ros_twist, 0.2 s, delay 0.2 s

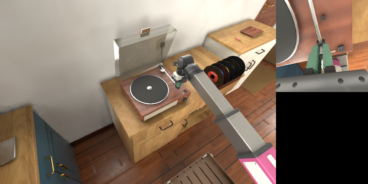R 824 -51 143, 0 0 -100, -11 -99 0, 8. Camera 401 499 828, 56 -31 -77, -49 -87 0

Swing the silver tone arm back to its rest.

twist: {linear: {x: -0.005, y: -0.025, z: 0.000}, angular: {x: 0.03, y: -0.02, z: 0.15}}
gripper: {position: 0.012}
